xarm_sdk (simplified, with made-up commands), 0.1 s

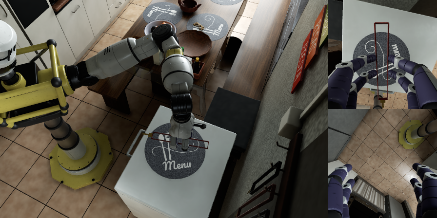R 335 -647 1188, 0 0 -100, 0 100 0, 202, tips 29 -117 235, 29 116 235, -29 116 235, -29 -116 235. L 569 758 1006, 4 4 -100, 83 -56 1, 38, tips 29 31 234, 29 -33 234, -29 -31 234, -29 33 234. Camera 1101 508 2240, -51 15 -84, 31 95 -3
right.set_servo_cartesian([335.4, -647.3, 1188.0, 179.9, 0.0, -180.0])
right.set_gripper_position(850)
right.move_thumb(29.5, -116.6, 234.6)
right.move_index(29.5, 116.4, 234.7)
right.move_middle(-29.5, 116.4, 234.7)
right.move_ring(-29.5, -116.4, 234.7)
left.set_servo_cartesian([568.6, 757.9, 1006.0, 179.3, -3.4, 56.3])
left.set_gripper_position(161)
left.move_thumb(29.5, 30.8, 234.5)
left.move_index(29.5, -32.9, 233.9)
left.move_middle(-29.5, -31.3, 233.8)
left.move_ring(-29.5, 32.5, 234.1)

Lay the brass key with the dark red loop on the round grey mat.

right.set_servo_cartesian([335.3, -647.3, 1188.0, 180.0, 0.0, -180.0])
left.set_servo_cartesian([564.2, 757.4, 965.0, 180.1, -0.5, 56.8])
left.set_gripper_position(99)
left.move_thumb(29.5, 17.0, 229.9)
left.move_index(29.5, -12.6, 227.9)
left.move_middle(-29.5, -12.6, 228.0)
left.move_ring(-29.5, 12.9, 227.9)
